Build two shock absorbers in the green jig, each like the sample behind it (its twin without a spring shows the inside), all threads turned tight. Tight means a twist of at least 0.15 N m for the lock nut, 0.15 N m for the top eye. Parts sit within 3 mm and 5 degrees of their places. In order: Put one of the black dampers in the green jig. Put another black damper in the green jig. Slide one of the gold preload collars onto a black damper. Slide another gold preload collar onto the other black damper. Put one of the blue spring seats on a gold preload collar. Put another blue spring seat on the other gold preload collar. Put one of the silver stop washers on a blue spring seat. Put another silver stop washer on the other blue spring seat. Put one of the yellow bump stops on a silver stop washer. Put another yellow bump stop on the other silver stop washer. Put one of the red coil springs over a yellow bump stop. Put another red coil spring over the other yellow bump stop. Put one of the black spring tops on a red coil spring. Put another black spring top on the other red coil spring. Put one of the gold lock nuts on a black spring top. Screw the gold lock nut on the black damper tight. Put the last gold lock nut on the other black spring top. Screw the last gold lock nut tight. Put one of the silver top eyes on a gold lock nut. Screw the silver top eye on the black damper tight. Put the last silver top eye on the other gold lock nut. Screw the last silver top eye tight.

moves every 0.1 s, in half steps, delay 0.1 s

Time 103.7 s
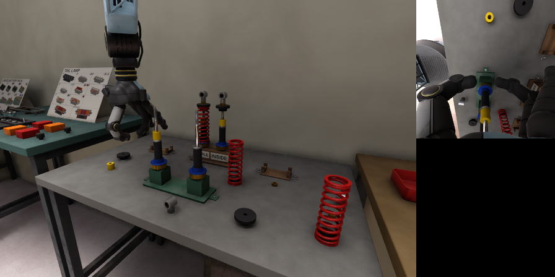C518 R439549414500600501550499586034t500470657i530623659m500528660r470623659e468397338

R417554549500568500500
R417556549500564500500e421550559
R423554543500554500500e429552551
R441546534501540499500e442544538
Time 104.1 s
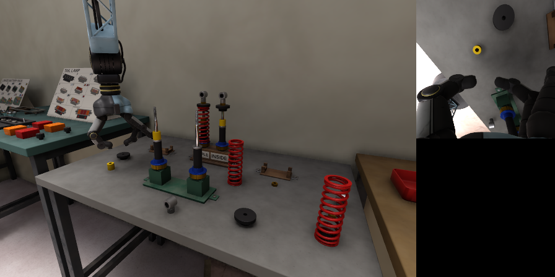C518 R421561424500600500586500551035t500470657i530624657m500528660r470625657e450407351

R463538522503524500500e461532526
R483526511503512500500
hold
hold
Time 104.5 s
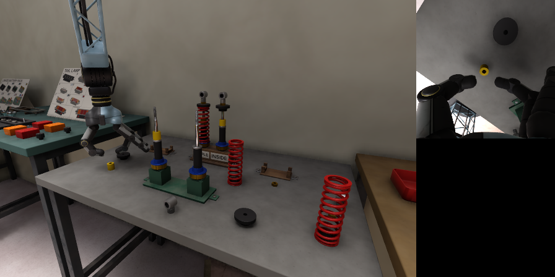C518 R412569430501600500595500532035t500470657i530624657m500528660r470625657e441415358

hold
hold
R499514499499500501500
R497530497
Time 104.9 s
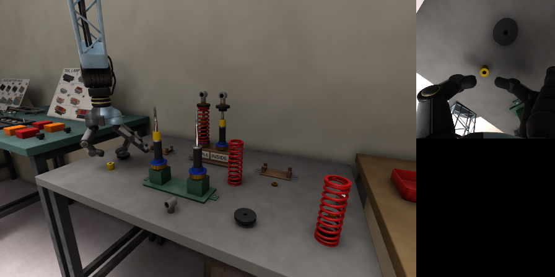C518 R411569430501600500595499532035t500470657i530624657m500528660r470625657e440415357

R500546497
R499548499501500501500
R499540499
R500526500t500502500m500498500
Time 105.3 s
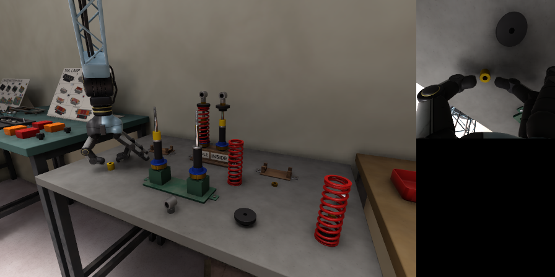C518 R411578429500600500595500532035t500470657i530624657m500528660r470625657e440420361

R500514497t500506500m500495500
R501506499t500509500m500492500
Rt500511500m500490500
Rt500499500m500499500
